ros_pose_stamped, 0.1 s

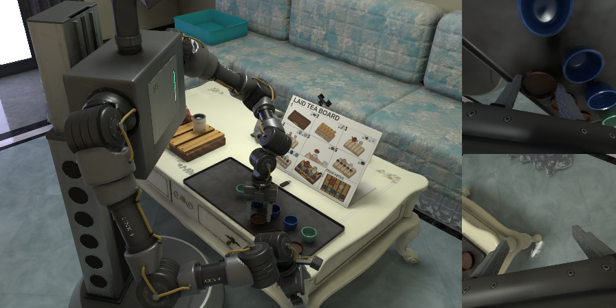R 559 -188 547, 47 14 -87, 13 -99 -9, 110. L 376 161 489, 0 -20 -98, 100 2 0, 58. Base. Camera 522 -1007 1505, -17 82 -54, 98 21 0
right_pose: {position: {x: 0.5588, y: -0.1885, z: 0.5471}, orientation: {x: -0.965, y: -0.051, z: -0.248, w: 0.061}}
right_gripper: {position: 0.1100}
left_pose: {position: {x: 0.3765, y: 0.1614, z: 0.4888}, orientation: {x: 0.695, y: 0.711, z: -0.071, w: 0.072}}
left_gripper: {position: 0.0578}
base: {forward: 0.0000, left: 0.0000, turn_left: 0.000}

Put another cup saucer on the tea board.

right_pose: {position: {x: 0.5586, y: -0.1883, z: 0.5474}, orientation: {x: -0.965, y: -0.052, z: -0.248, w: 0.061}}
left_pose: {position: {x: 0.3530, y: 0.1861, z: 0.5197}, orientation: {x: 0.696, y: 0.711, z: -0.071, w: 0.072}}
left_gripper: {position: 0.0548}
base: {forward: 0.0000, left: 0.0002, turn_left: 0.000}
